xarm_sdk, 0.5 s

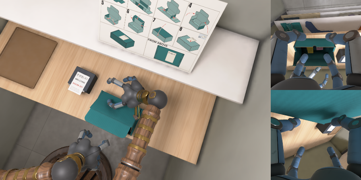R 713 -175 134, 5 70 -71, 25 68 69, 119, tips 0 -70 179, 70 0 179, 0 69 179, -69 0 179. L 418 -178 193, 24 -2 -97, -63 76 -17, 82, tips 0 50 179, 51 0 179, 0 -51 179, -50 0 179. Base. Camera 534 -343 1134, 21 8 -97, 35 -94 0
right.set_servo_cartesian([712.6, -175.4, 133.7, 135.7, -8.4, 167.5])
right.set_gripper_position(519)
right.move_thumb(0.0, -69.7, 179.1)
right.move_index(69.5, 0.1, 179.0)
right.move_middle(-0.1, 69.3, 178.9)
right.move_ring(-69.2, -0.1, 179.1)
left.set_servo_cartesian([418.2, -177.9, 193.1, -170.0, 9.6, -138.5])
left.set_gripper_position(355)
left.move_thumb(0.0, 50.5, 179.2)
left.move_index(50.8, 0.3, 178.5)
left.move_middle(0.2, -50.7, 178.7)
left.move_ring(-50.5, 0.4, 178.6)
base.move(0.0, 0.0, 0.0)

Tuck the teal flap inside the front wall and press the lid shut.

right.set_servo_cartesian([707.5, -182.2, 132.0, 135.7, -8.4, 167.5])
right.set_gripper_position(522)
right.move_thumb(0.0, -70.0, 179.2)
right.move_index(69.9, 0.2, 179.0)
right.move_middle(0.5, 70.1, 178.8)
right.move_ring(-69.5, -0.1, 179.1)
left.set_servo_cartesian([449.0, -186.5, 206.9, -172.5, 7.2, -138.9])
left.set_gripper_position(354)
left.move_index(50.6, 0.3, 178.4)
left.move_middle(0.2, -50.9, 178.7)
left.move_ring(-50.5, 0.6, 178.5)
